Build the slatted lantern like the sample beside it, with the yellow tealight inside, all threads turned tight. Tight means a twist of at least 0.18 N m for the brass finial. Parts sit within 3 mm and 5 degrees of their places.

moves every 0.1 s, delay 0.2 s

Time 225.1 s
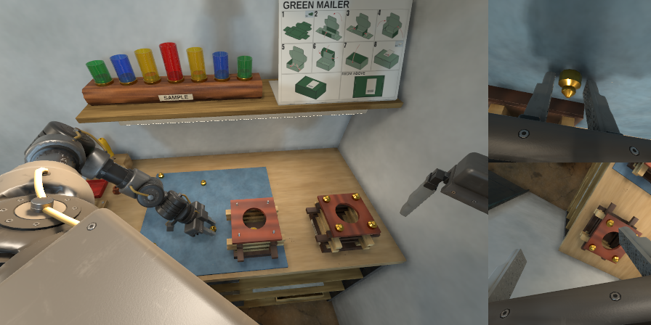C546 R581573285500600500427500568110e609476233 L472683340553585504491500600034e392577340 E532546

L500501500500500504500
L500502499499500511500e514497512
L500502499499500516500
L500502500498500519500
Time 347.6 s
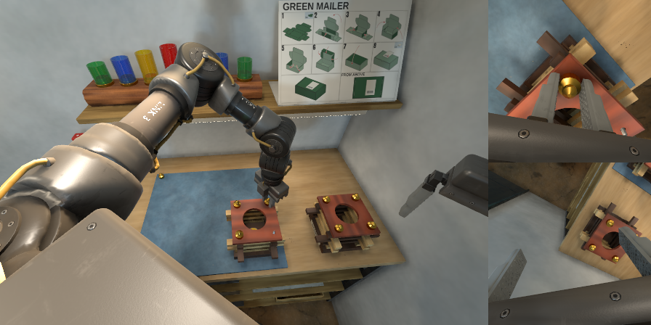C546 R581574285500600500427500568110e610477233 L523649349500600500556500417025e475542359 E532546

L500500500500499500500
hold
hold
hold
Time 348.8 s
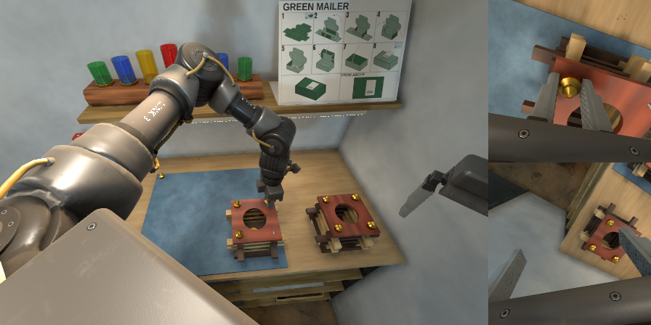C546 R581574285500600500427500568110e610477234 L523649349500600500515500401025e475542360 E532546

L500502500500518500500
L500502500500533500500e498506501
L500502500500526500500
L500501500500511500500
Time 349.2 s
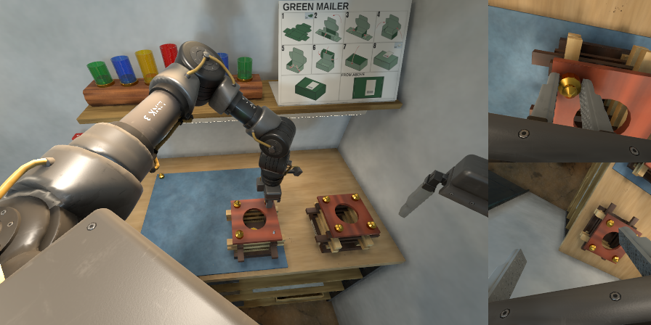C546 R581574285500600500427500568110e610477234 L523649349500600500497500400025e476541360 E532546

hold
hold
L500501500500507500500
L500501500500512500500
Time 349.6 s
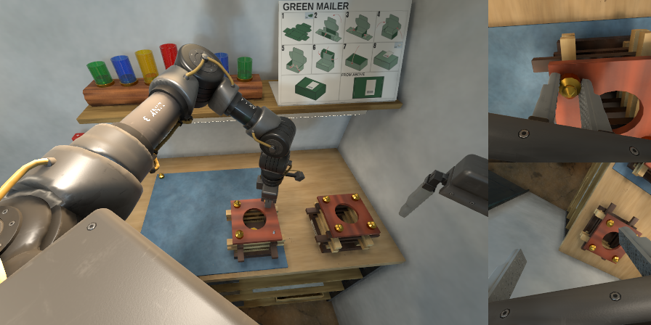C546 R581574285500600500427500568110e610477233 L523649349500600500480500402023e475543360 E532546

L500501500500510500500
hold
hold
L499501500500501500512
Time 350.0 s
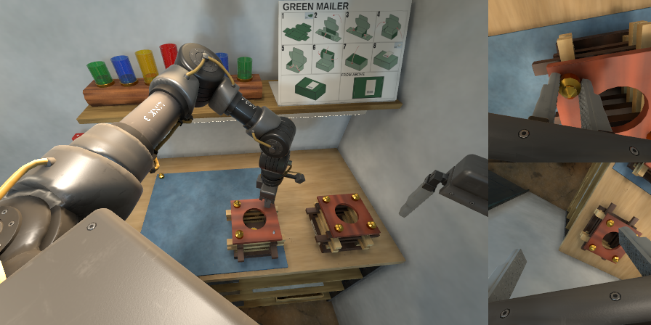C546 R581574285500600500427500568110e610477233 L523649349500600500469500405023e475542360 E532546

hold
hold
hold
L500498500
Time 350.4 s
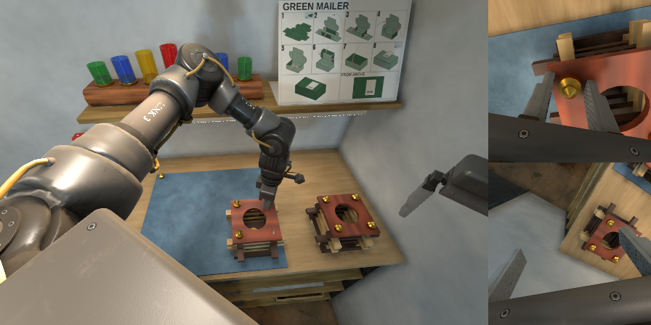C546 R581574285500600500427500568110e610477233 L522650349500600500469500405035e475542360 E532546

L498491500500499500500
L492484499501497500500
L476486497503491501500
L461492495504485501500
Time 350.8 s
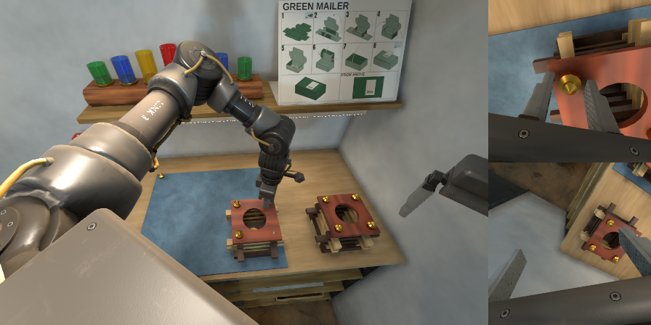C546 R581574285500600500427500568110e610477233 L522647349500600500469500405035e474541360 E532546

L452497494505482501500e462504508
L450499495505482501500e460511507
L451502498505482501500e463509505
L452504500505482500500e466505502
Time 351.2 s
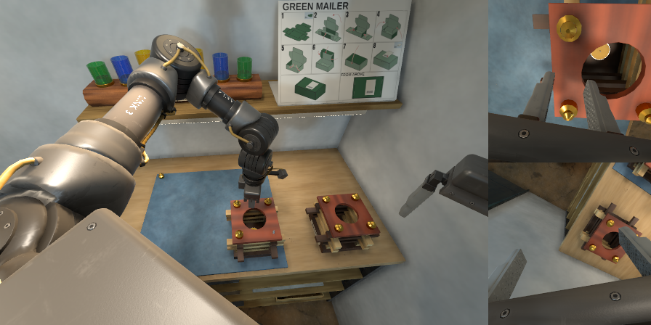C546 R581574285500600500427500568110e610476233 L506644347498600506490506401035e463539362 E532546

L454506503505482500500
L455508506505482500500
L454510511506482500500e456518498
L454513514506482499500
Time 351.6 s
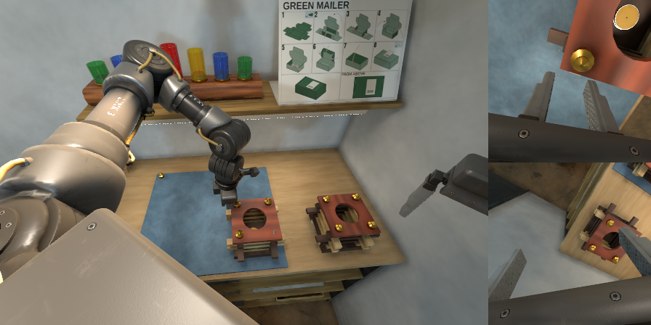C546 R581574285500600500427500568110e610476233 L486646348496599513517513402035e447542363 E532546

L454514515506482498500
L455514515506482498500
L456513516506482498500e448517485
L455513516506482498500
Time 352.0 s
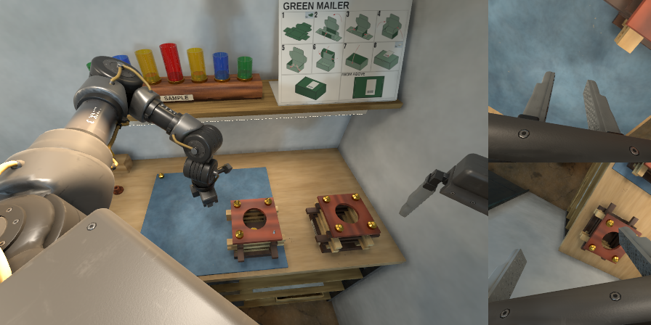C546 R581574285500600500427500568110e610476233 L467651353494598520542521412035e428549361 E532546

L455513516506482498500
L455514515507483497500e451514474
L455513516507483496500
L454513516507483496500
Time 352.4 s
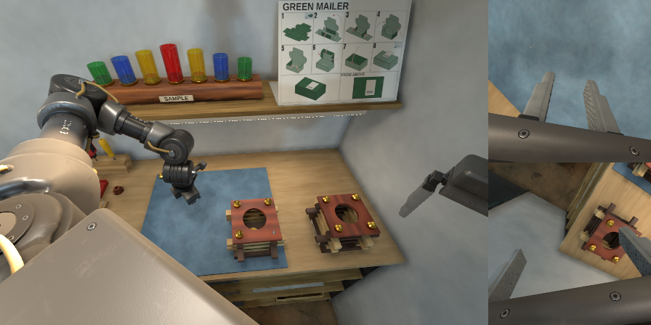C546 R581574285500600500427500568110e610477233 L448657360491596526564526428035e407555354 E532546

L455513516507483496500
L456513516507483496500
L458513518507483495500
L461512520507483495500
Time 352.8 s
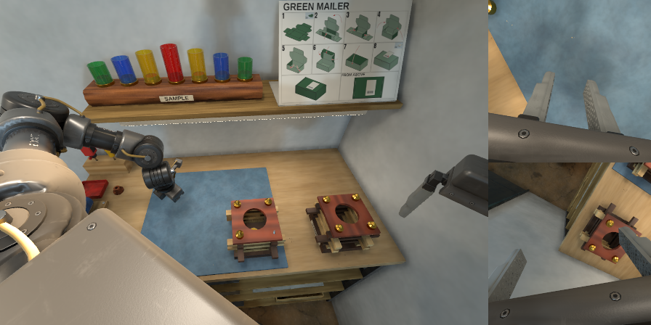C546 R581574285500600500427500568110e610477233 L429663367489594533581528449035e389558342 E532546

L466511526508483495500
L471510532508483494500
L478509539508484494500
L482508543509484494500
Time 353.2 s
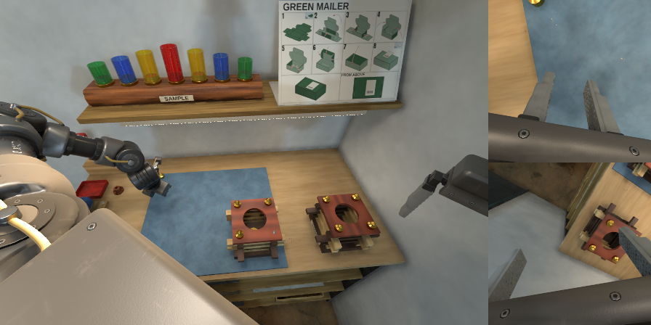C546 R581574285500600500427500568110e610477234 L413668377486591540593526474035e380559334 E532546

L485508545509484494500
L485508544508485494500e516508514
L489506536507488495500e515506513
L492503526505491496500
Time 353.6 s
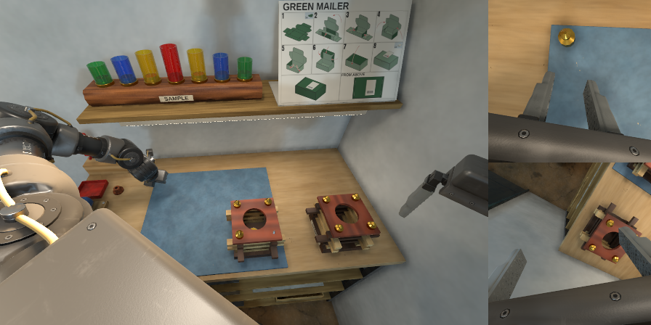C546 R581574285500600500427500568110e610477233 L404672395484587547598519499035e383561336 E532546

L496501513503495498500
hold
hold
hold
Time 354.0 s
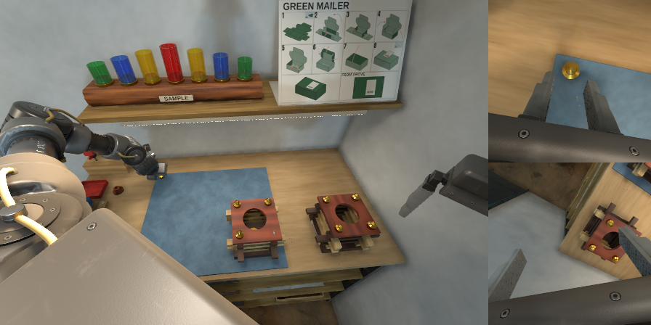C546 R581574285500600500427500568110e610476233 L401673404483585550598514511035e387563340 E532546

hold
hold
Le495507494
L500500500e493508492
Le493508492
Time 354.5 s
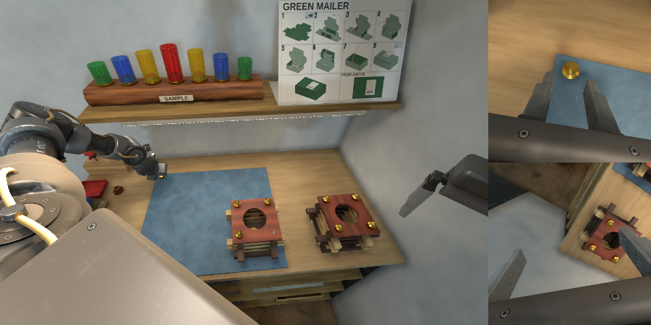C546 R581574285500600500427500568110e610476233 L401673404483585550598514511035e387563340 E532546

Le494509492
Le494508492
Le495507493
Le495510492
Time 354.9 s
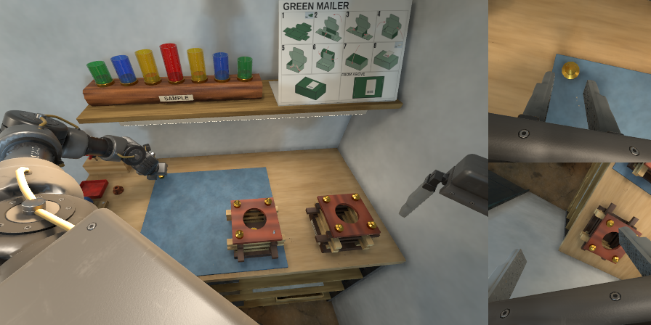C546 R581574285500600500427500568110e610476233 L402673404483585550598514511035e385567337 E532546

Le495509492
Le495509492
Le496509493
Le496510492
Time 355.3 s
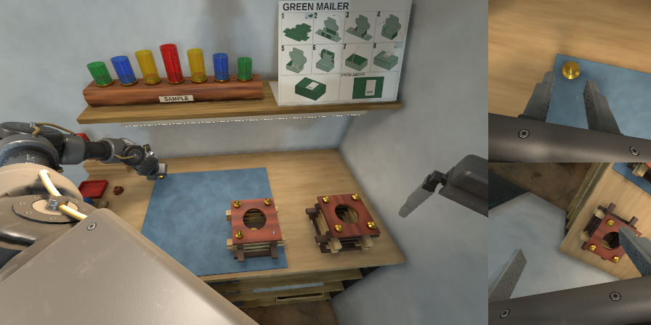C546 R581574285500600500427500568110e610477233 L401674404482585550598514511035e382571333 E532546

Le496511491
Le496510491
Le497512491
Le497512491
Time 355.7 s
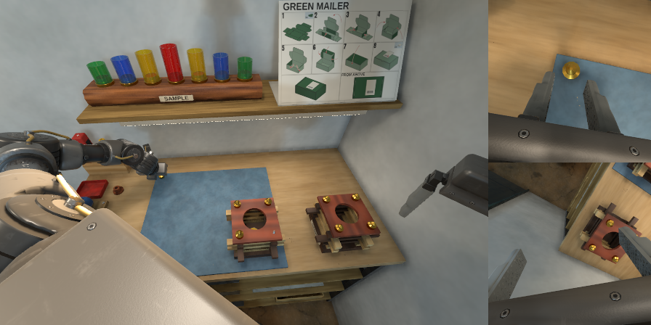C546 R581574285500600500427500568110e610476233 L401673404482585550598514511035e381575330 E532546

Le497513490
Le498516489
Le499518488
L501500500e500519487
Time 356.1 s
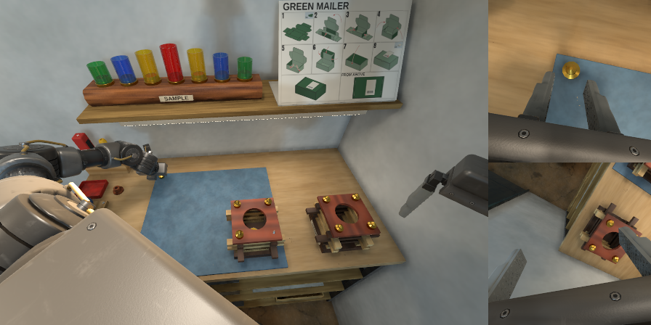C546 R581574285500600500427500568110e610477233 L401673404483585550598514511035e380580326 E532546

Le501521486
Le502524485
Le504526484
Le506527484
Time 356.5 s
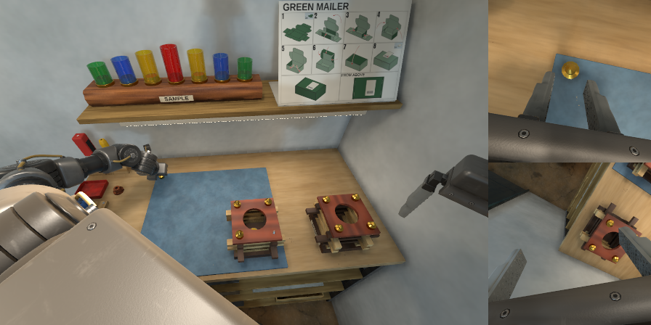C546 R581574285500600500427500568110e610477233 L402674404483585550598514511035e380589321 E532546

Le508528484
Le511529484
Le514530484
L500500500e512522488
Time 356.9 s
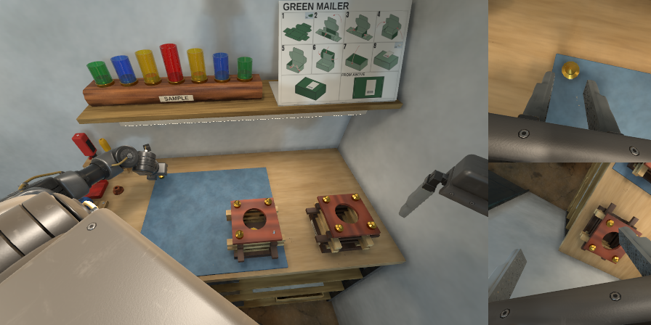C546 R581574285500600500427500568110e610477233 L401673404483585550598514511035e382599314 E532546

Le506511494
hold
hold
hold
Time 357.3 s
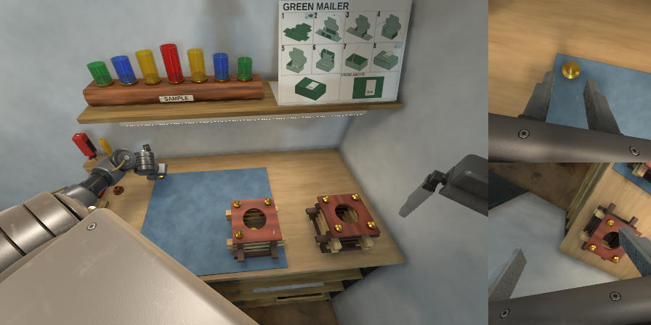C546 R581574285500600500427500568110e610477233 L401674404483585550598514511035e386608310 E532546

L500499501495500498500
L499499501490500496500
L500499501492500497500
hold
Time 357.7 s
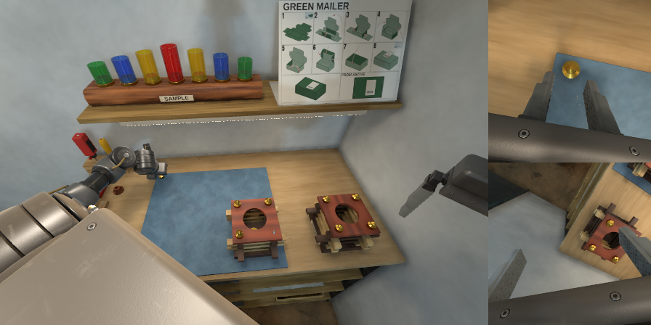C546 R581574285500600500427500568110e610477234 L401673404484587546599512510035e387608311 E532546

L500500500499500500500
hold
hold
Le505507497
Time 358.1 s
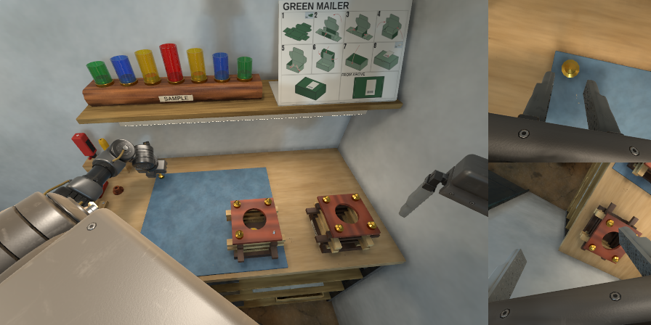C546 R581574285500600500427500568110e610476233 L401673404486590542599511510035e389607315 E532546

Le513518493
L501500500e520525491
Le524526491
Le526525491
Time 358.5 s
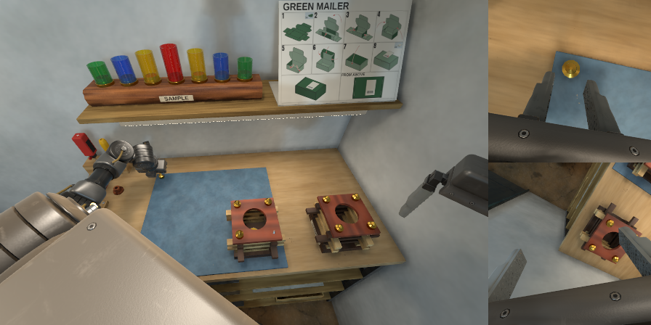C546 R581574285500600500427500568110e610476233 L401673404486590541599511510035e392611314 E532546

Le527523492
Le527521493
L500500500e524517495
Le514510496
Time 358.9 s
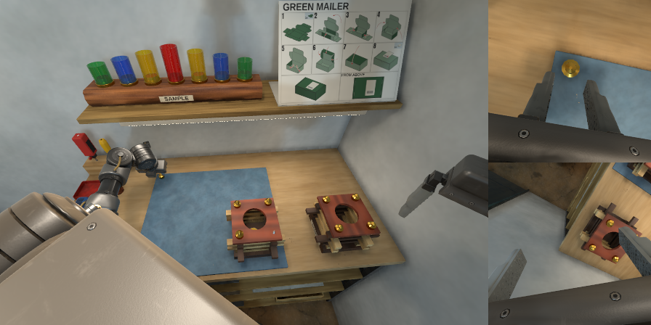C546 R581574285500600500427500568110e610477234 L401673404486590541599511509035e402621311 E532546

hold
hold
hold
L499503502495500498500
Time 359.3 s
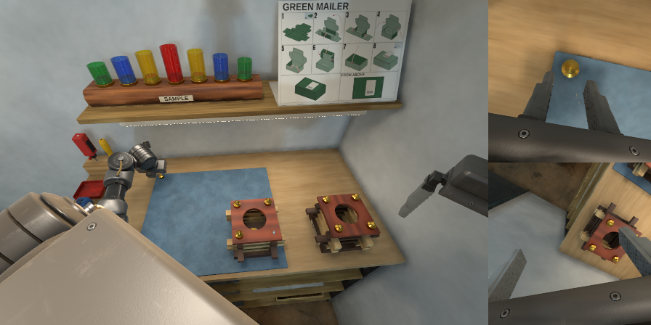C546 R581574285500600500427500568110e610477233 L401673404486590541599511510035e409626309 E532546

L499506504490500497500
L499507506486500496500
L499508506485500495500
L499507506485500494500
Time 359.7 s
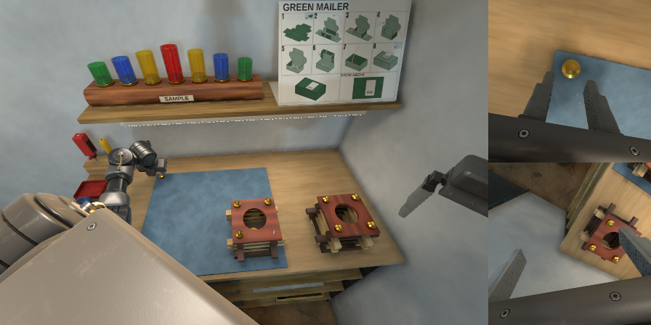C546 R581574285500600500427500568110e610477234 L401675406489594533599509509035e410624315 E532546

L499507506485500495500
L499506506484500495500
L499507504485500495500
L499510501491500497500
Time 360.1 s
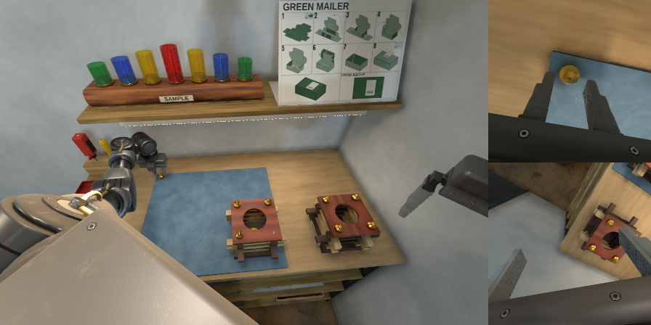C546 R581574285500600500427500568110e610477233 L400679408496599511600503507035e412612330 E532546

L499513499
L500513499
L500510499
L501506500
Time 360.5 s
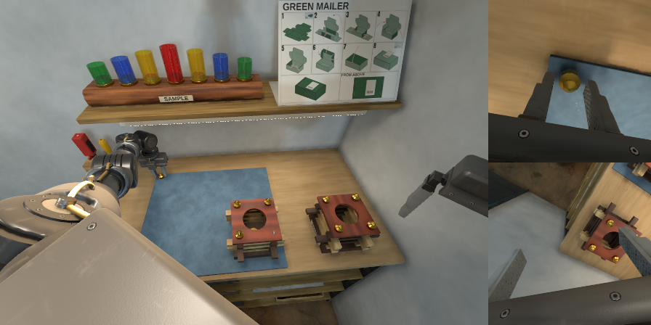C546 R581574285500600500427500568110e610477233 L400683409500600500600500507035e414600341 E532546

hold
hold
L500500500500500500480
hold
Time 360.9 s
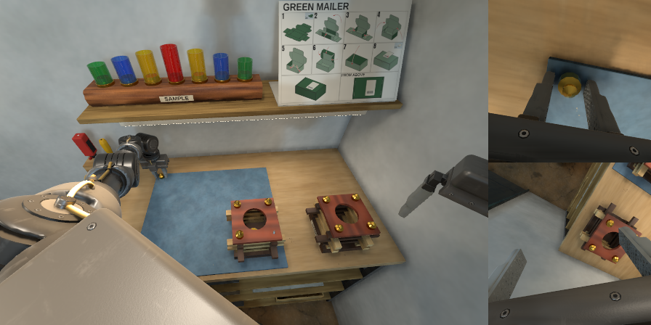C546 R581574285500600500427500568110e610477233 L400685409500600500600500507035e415599342 E532546

hold
hold
hold
hold
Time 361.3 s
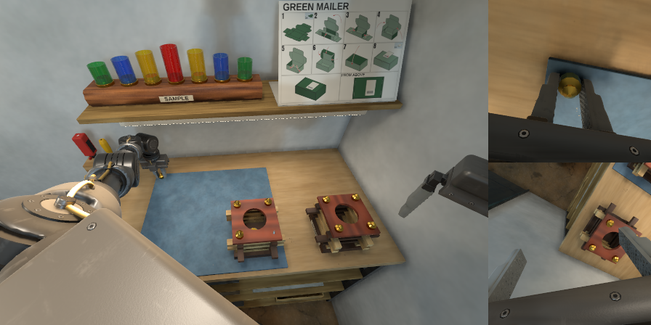C546 R581574285500600500427500568110e610477233 L400685409500600500600500507025e415599342 E532546

hold
Le499492505
Le499485510
Le500482511
L497498502503499501500
L497495502508499503500
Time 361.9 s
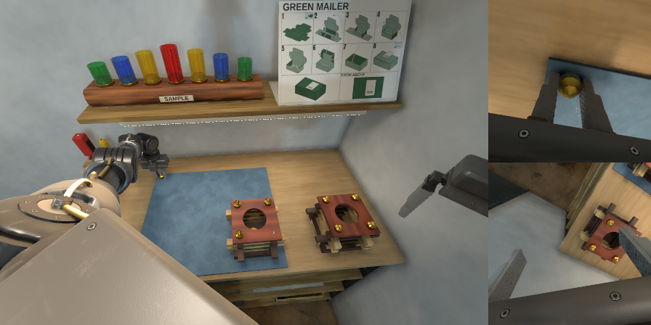C546 R581574285500600500427500568110e610477234 L400685409500600500600500507025e415596344 E532546

L500492498512501504500e474526470
L505486490512503504500e468528461
L508483481511505504500e467526456
L510485471511508505500
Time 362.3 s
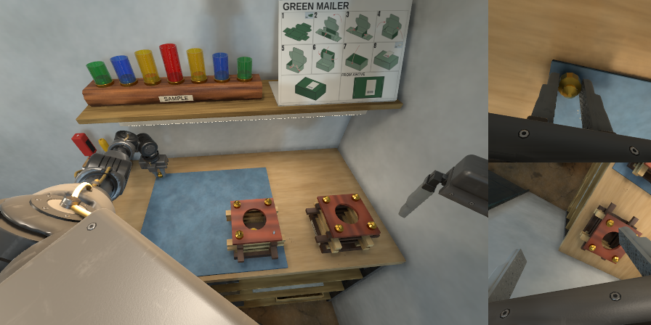C546 R581574285500600500427500568110e610476233 L400683409495599513600504507025e409600339 E532546

L514492461510512506500
L517495454509514507500
L518494452509514508500e475516444
L524489456507515508500
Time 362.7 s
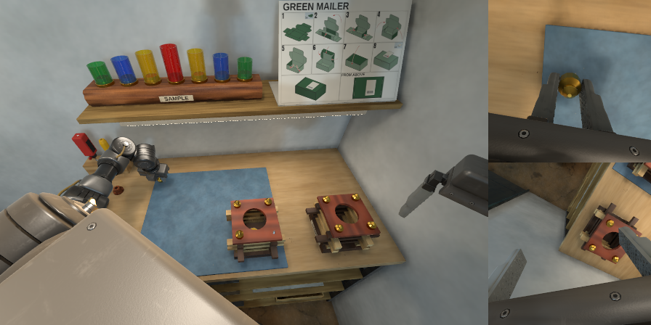C546 R581574285500600500427500568110e610477233 L405678396490595529599512495025e396610319 E532546

L532483461504515508500e486498482
L536480471500514506500e489485509
L535480480498512504500e492475528
L532480486497510504500e492461543
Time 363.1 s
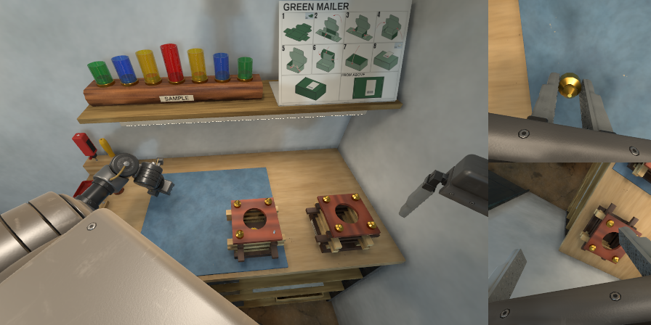C546 R581574285500600500427500568110e610476234 L417673378487591539594524476025e387614303 E532546

L527483488497509503500e493453546
L521485489497507503500e497455543
L520486489498507502500e503459539
L520485490498507502500e508461537
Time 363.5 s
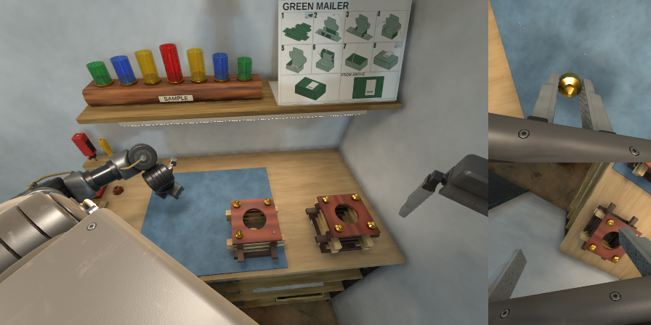C546 R581574285500600500427500568110e610476233 L429666371487592538588528462025e384600316 E532546

L520486490498506502500e513464536
L519487491498506502500e517467533
L519488492498506502500e519470531
L519487492498506502500e522472529
